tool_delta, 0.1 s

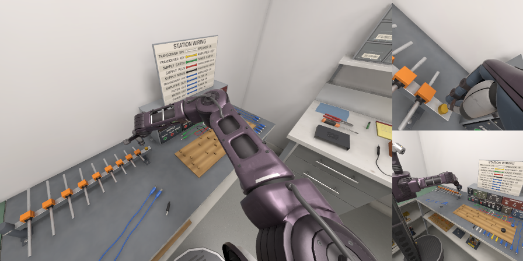R -262 471 427, 0 100 1, -69 -1 72, 0, tips 12 35 104, 19 41 105, 4 41 105, -8 35 47, -18 35 43. Base. Head -28 42. Camera 1454, 0 67 74, 100 0 0

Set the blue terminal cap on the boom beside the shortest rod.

R445478497501501503519t501485501i502517501m501518501r500499506l501498505 B500500500 E501500
